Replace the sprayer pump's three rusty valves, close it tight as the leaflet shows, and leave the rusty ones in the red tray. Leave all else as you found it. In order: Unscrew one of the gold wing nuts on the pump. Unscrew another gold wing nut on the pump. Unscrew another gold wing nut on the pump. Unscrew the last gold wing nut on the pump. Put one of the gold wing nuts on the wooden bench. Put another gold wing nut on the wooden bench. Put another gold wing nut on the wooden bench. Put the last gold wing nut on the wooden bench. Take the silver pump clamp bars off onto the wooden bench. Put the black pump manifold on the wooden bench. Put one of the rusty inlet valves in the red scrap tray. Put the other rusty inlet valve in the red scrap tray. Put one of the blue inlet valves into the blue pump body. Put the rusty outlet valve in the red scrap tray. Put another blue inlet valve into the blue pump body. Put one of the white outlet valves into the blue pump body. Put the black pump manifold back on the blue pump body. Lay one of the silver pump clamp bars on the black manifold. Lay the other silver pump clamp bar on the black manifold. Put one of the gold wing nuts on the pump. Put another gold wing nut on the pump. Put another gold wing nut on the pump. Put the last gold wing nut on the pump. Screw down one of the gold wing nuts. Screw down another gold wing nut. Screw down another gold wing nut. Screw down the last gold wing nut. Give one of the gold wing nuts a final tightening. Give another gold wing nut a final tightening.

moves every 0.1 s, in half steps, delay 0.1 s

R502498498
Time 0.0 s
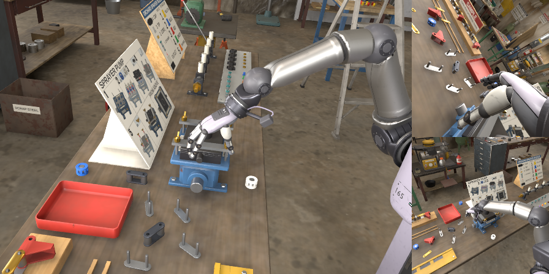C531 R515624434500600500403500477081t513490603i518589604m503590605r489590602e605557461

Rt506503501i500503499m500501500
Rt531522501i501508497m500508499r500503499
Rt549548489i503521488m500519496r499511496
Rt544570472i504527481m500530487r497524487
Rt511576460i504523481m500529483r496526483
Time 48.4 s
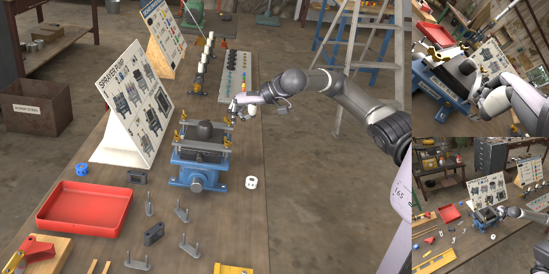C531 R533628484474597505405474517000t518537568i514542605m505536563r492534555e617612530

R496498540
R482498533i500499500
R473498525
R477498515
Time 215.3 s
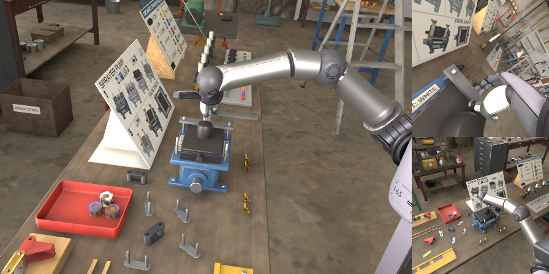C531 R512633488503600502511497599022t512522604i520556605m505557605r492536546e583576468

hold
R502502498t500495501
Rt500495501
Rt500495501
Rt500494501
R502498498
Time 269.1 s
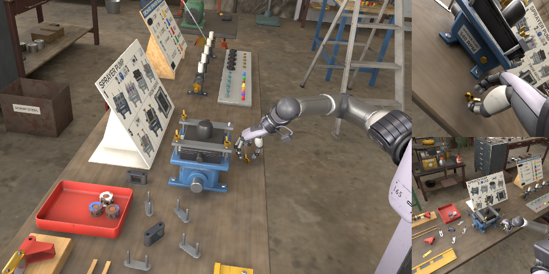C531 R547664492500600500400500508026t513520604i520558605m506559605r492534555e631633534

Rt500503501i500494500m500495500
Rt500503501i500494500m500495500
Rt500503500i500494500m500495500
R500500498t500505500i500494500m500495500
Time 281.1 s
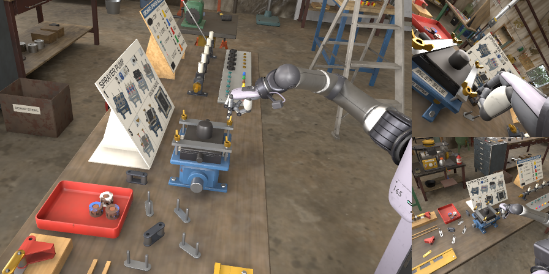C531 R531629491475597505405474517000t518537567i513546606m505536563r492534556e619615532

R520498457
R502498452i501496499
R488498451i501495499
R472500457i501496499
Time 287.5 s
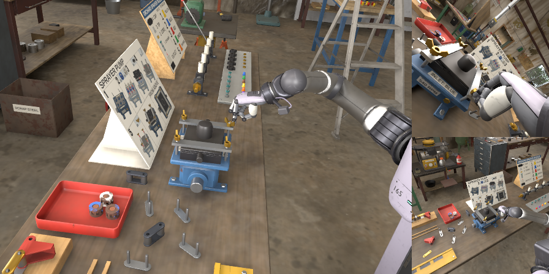C531 R534630485475597505405474518000t518537567i514543606m505536563r492534556e617615532

Ri500498499
hold
hold
R500484502i499501501
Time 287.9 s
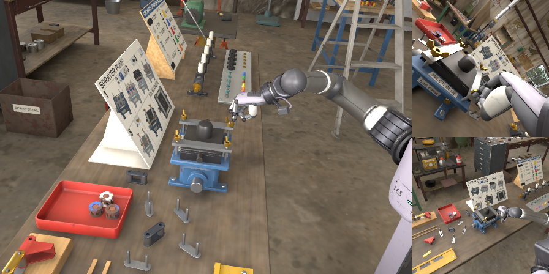C531 R533629485474597505405474518000t518537567i514541605m505536563r492534556e617614532

R502468506500498500500i499502501
R493452488500494500500i500501500
R482450459500488500500i500497499
R468460420500480500500
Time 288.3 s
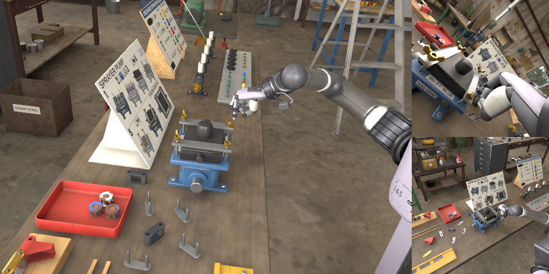C531 R533625485474597504405474516000t518537567i514542605m505536563r492534556e616614532

R455476390500474500500i500498499
R450490372500470500500i500499500e418460450
R448500371500470500500e418466444
R462526402e442490461
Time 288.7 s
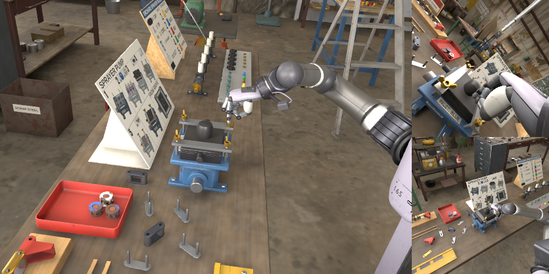C531 R526621469474597501403474503000t518537567i514540605m505536563r492534556e606608526

R481550443
R503548486
R520532511500498502500
R533514518
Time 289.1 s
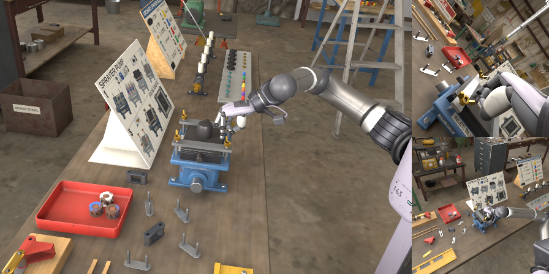C531 R523627460474597499403474497000t518537567i514540605m505536563r492534556e599607522

R540504508
R540502494
R537500480
R528500465i501496499
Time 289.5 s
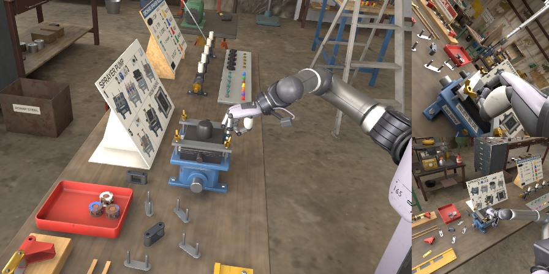C531 R528628461474596499404474496000t518537567i514543605m505536563r492534556e603609525

R516498455
R500498452i501495498
R486498453
R474498465
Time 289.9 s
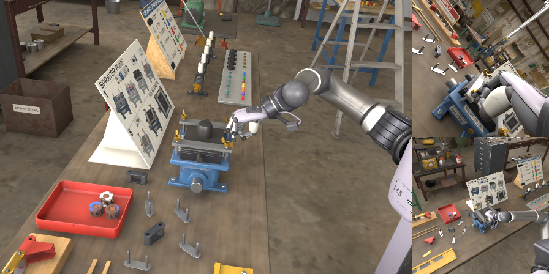C531 R530629456474597499404474496000t518537567i515539604m505536563r492534556e601607523

R463500478i500498500
R460500500
R461500516i500501501
R473500531i499503502
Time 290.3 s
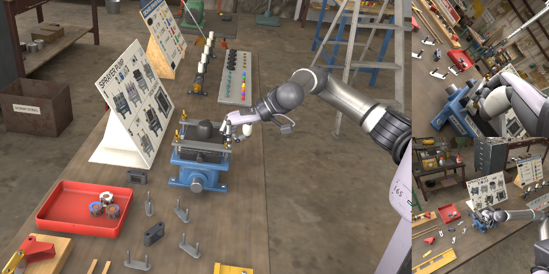C531 R525628453474597499404474496000t518537567i516533602m505536563r492534556e596606519

R484500541
R498500546500500500500i499504502
R512500545
R528500535i499504501
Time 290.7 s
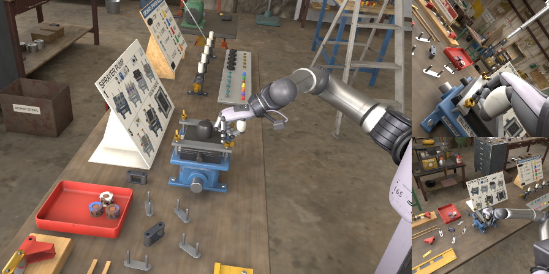C531 R523629458474597499404474496000t518537567i515538604m505536563r492534556e598607521

R539498522i499504501
R544498502
R541498484i499504501
R531500469i500501500
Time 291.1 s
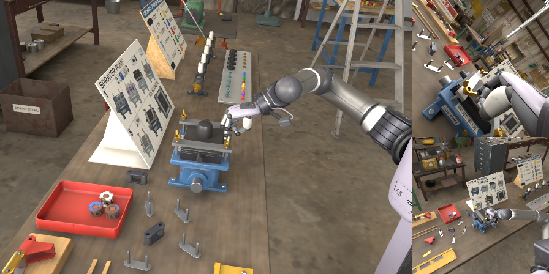C531 R528629461474597499404474496000t518537567i514545606m505536563r492534556e603608524

R522498459i500498500
R506498452i501495499
R490498449i501495499
R476498451
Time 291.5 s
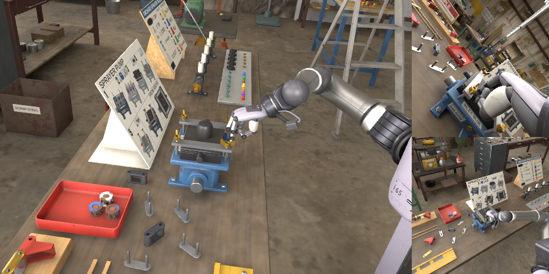C531 R531629458474597499403474497000t518537567i514544606m505536563r492534556e602607524

R466498464i501497499
R471498487i500498499
hold
Ri499502501
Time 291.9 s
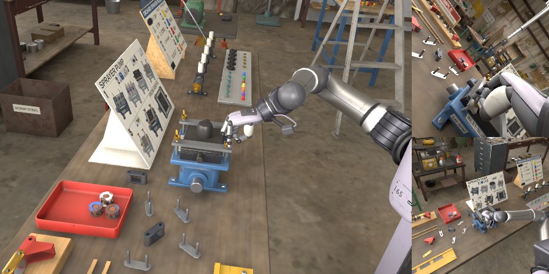C531 R526629452474597499403474496000t518537567i515536603m505536563r492534556e597605520

hold
Ri499504501
Ri499504501
hold
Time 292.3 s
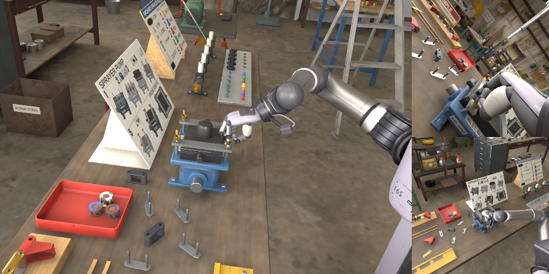C531 R526629452474597499403474496000t518537567i515537603m505536563r492534556e597605519

R498500500
R490500506e498508500
R479500513i499504501
R477500525i499505501
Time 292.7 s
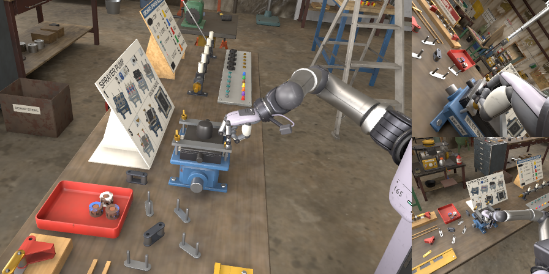C531 R525629452474597499404474496000t518537568i515537603m505536563r492534556e596605519

R480500535
R494500542i499506502
R506500542
R522500537i499507502
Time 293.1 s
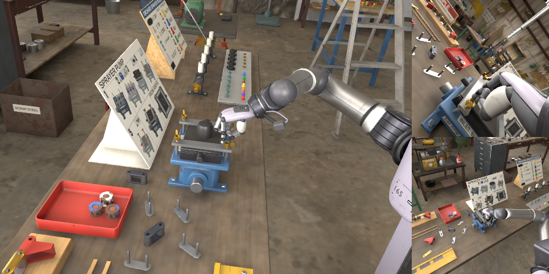C531 R523629457474597499403474496000t518537567i515539604m505536563r492534556e598607521

R533500528i499507502
R542500510i499505501
R542498492
R537498476i499501500
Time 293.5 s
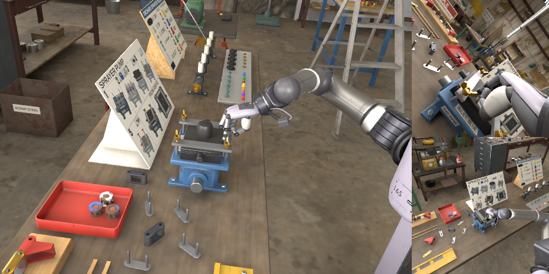C531 R527629462474597499404474496000t518537567i513546606m505536563r492534556e603608524

R528498461
R514498453i499500500
R498500448i500499500
R482500453i500498499
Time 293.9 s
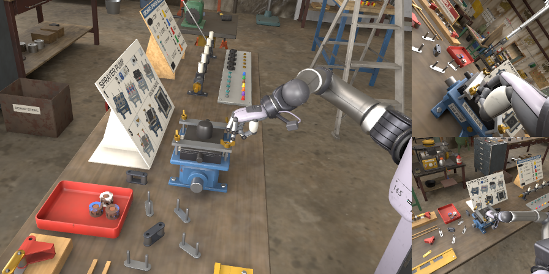C531 R531629457474597499403474496000t518537567i514544606m505536563r492534556e602608524

R470500463
R461500480i500499500
R458500500i500500501
R463500518
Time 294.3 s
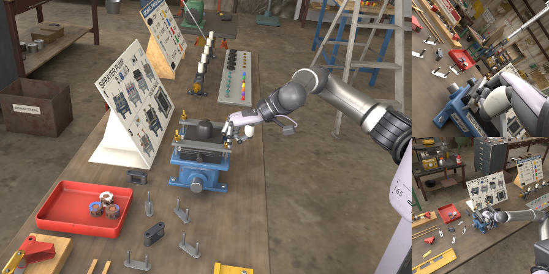C531 R527629452474597499403474496000t518537567i515539604m505536563r492534556e597605520

R473500531
R486500539
R500500544
R514500543
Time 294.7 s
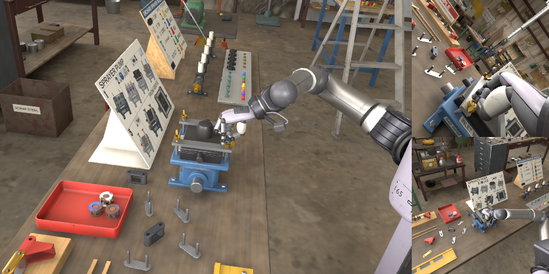C531 R523629456474597499403474496000t518537567i515537604m505536563r492534556e597606520

R528500533i499504501
R539500518i499504501
R544498502i499504501
R541498484i499503501
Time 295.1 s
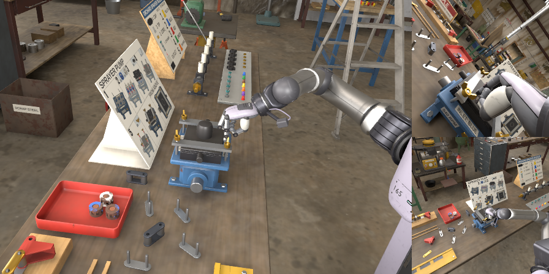C531 R526630462474597499404474496000t518537567i514541605m505536563r492534556e602608524

R533498470
R520498457e479496485
R506498450
R490500451
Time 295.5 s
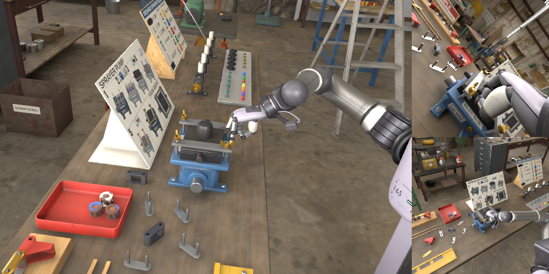C531 R531629458474597499403474496000t518537567i514544606m505536563r492534556e603608524

R476500459i500498499
R465500472i500498499
R458500490i500499500
R461500510
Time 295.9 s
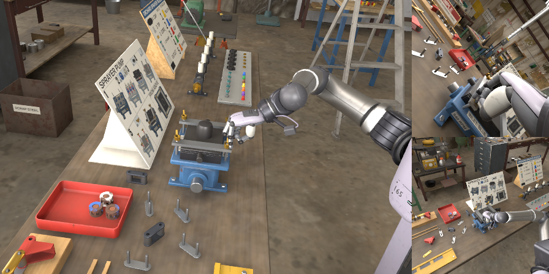C531 R527629452474597499403474496000t518537567i515538604m505536563r492534556e597606520

R467500524i500501501
R480500535i499503501
R490500540i499505502
R498498534i499504501
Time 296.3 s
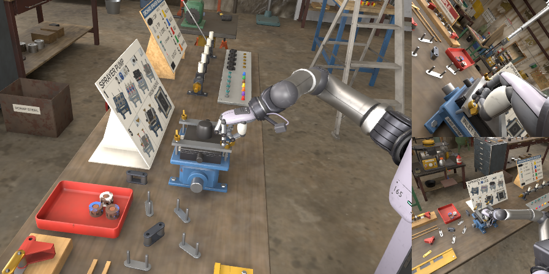C531 R523630456474597499403474496000t518537567i515537603m505536563r492534556e597606520

hold
Ri499504501
Ri499502501
hold
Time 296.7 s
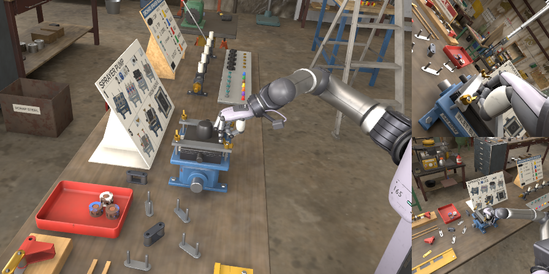C531 R522630459474597499403474496000t518537567i514542605m505536563r492534556e599607522

Ri500499500
R502494498i499500500
R500472494i500499499
R492450490i500498499
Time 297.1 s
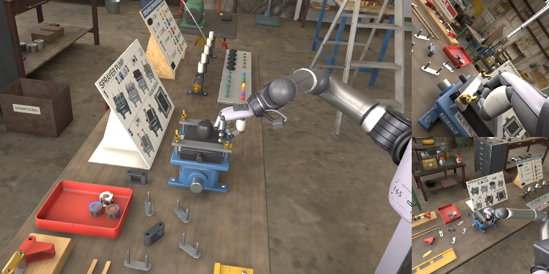C531 R523629459474597499403474496000t518537567i514543606m505536563r492534556e600607522

R460444494i500499499
R422456500i500497499e460486464
R385474509e450488454
R365490514
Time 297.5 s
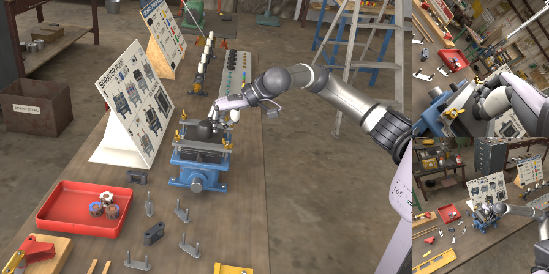C531 R516622459474597499403474496000t518537567i514540604m505536563r492534556e596604519

R355496517i500498500
R359504518
R395526513i500500501
R442550509i500502501
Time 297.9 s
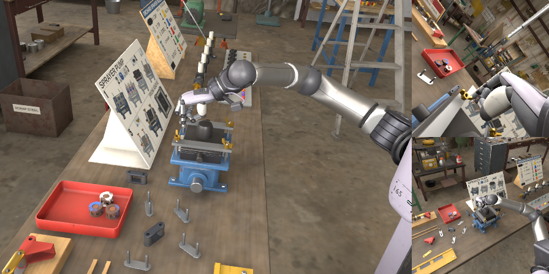C531 R494621462475597499403475496000t518537567i515539604m505536563r492534556e587602509

R487548513
R515532521i500501500
R531512517e521514531
R540504508e523514531
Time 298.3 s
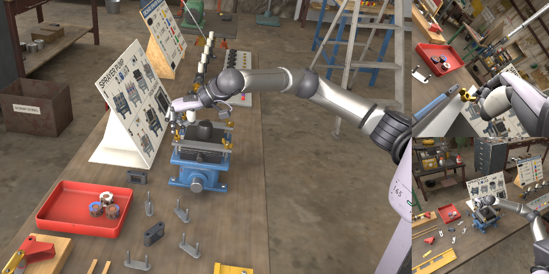C531 R490628464474597499403474496000t518537567i515541605m505536563r492534556e585604507

R542502494i500497499
R539500480i500496499
R528498465
R516498455
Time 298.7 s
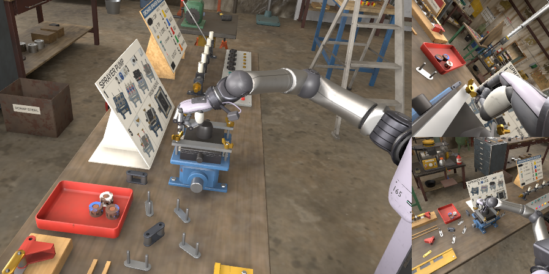C531 R496629464474597499404474496000t518537567i514544606m505536563r492534556e588606511

R500498450
R486498453i501495498
R472498465
R461498480
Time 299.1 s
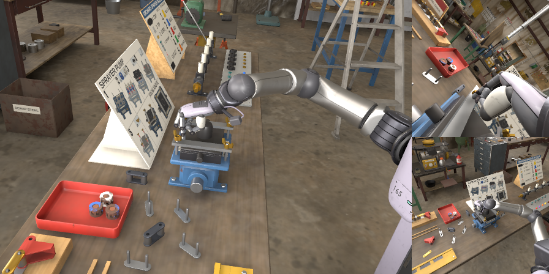C531 R496629457474597499403474496000t518537567i515536603m505536563r492534556e586605509

R460500502i499503501
R463500518i499504502
R474500533i499505502
R486500543i499505502
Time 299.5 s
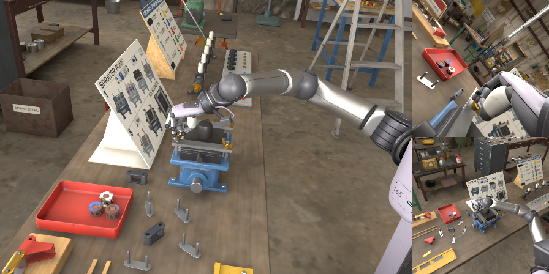C531 R490629457474597499403474496000t518537567i515535603m505536563r492534556e583604504

R502500546
R518498543i499505502
R533498532i499505502
R541498518e526510535
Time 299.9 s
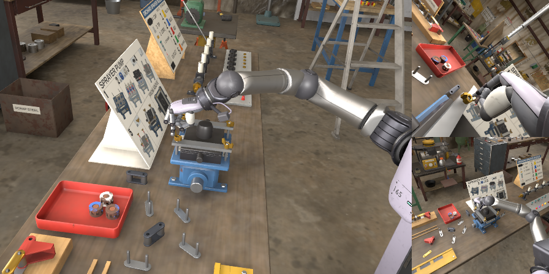C531 R490629463474597499403474496000t518537567i514540605m505536563r492534556e585604507

R544498498e521508527
R541498482e513504517
R532498465i500498499e502500502
R518498455e492496490
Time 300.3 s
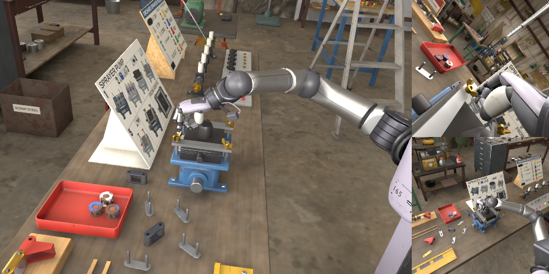C531 R495629464474597499404474496000t518537567i514546606m505536563r492534556e588605511

R502496450i500497499e481498477
R486496451i501496499e475496469
R472498461i501496499
R465498474i500497499
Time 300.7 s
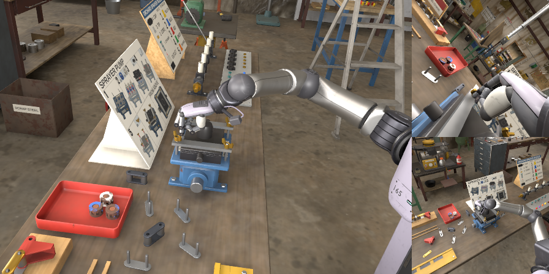C531 R496629458474597499403474496000t518537567i515540604m505536563r492534556e586605509

R470500489i500498499
hold
hold
Ri499503501
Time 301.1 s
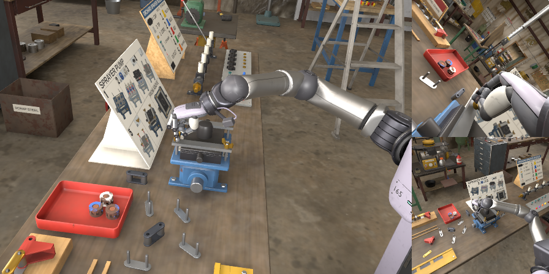C531 R492629456474597499403474496000t518537567i516534602m505536563r492534556e583604505

Ri499504502
Ri499505502
hold
hold
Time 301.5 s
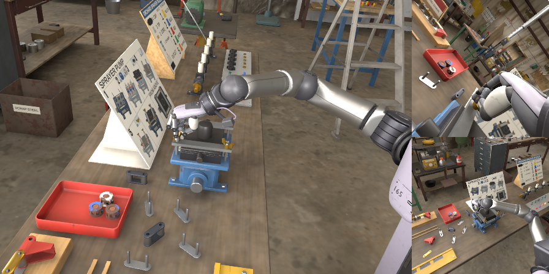C531 R491629456474597499404474496000t518537567i515535602m505536563r492534556e583604505

R490500508
R481500517i499503501
R479500529
R486500539i500502501
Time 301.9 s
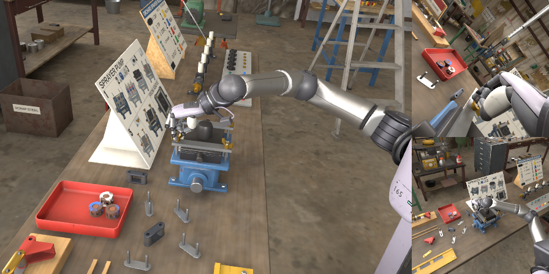C531 R490629457474597499403474496000t518537567i515536602m505536563r492534556e583605504

R500500544
R514500543i500502501
R528500535i499500500
R539498522
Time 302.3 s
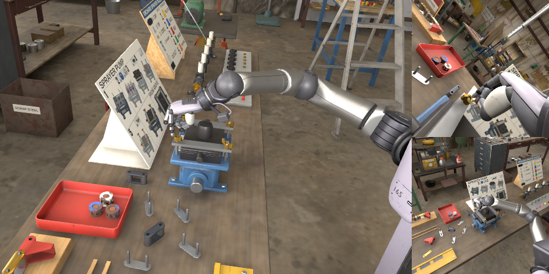C531 R489629463474597499403474496000t518537567i515539604m505536563r492534556e584605506

R544498502i500497499
R543496484
R534496468i501495498
R522498457
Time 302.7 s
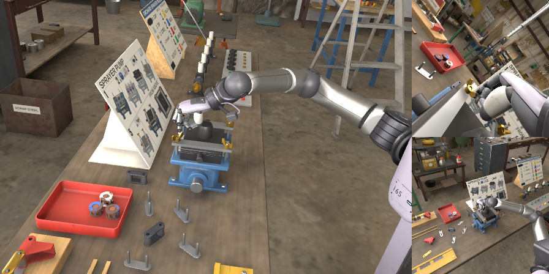C531 R495629464474597499404474496000t518537567i514541605m505536563r492534556e588605511

R506498452
R492498452i501494498e475502471
R478498461i501495498e474502467
R465500474i501496498
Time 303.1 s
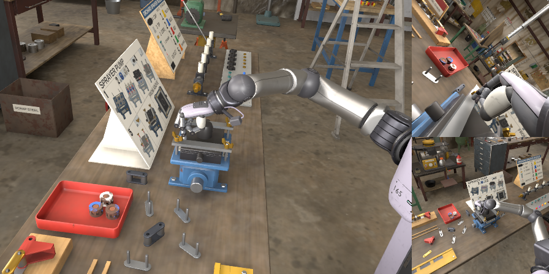C531 R496629458474597499403474496000t518537567i515534602m505536563r492534556e587604509

R460500494
R461500512
R471500529
R480500541i500502501
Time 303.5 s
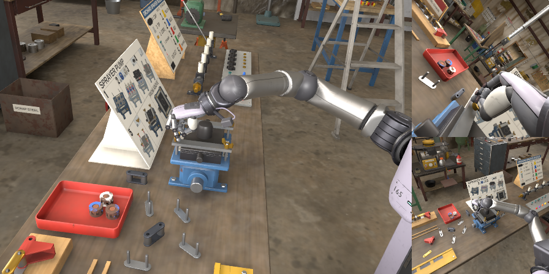C531 R490629456474597499403474496000t518537567i516530600m505536563r492534556e583605504

R496500548i499503501
R512500549i499503502
R526502541i499503502
R537504532i499502501
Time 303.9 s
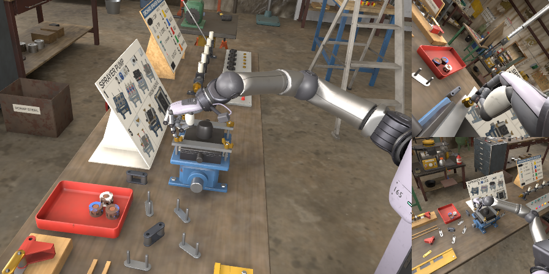C531 R489629461474597498404474495000t518537567i516533602m505536563r492534556e584605506

R541504522i499500500
R544504506i499500499
R537506488i500496498
R528498461
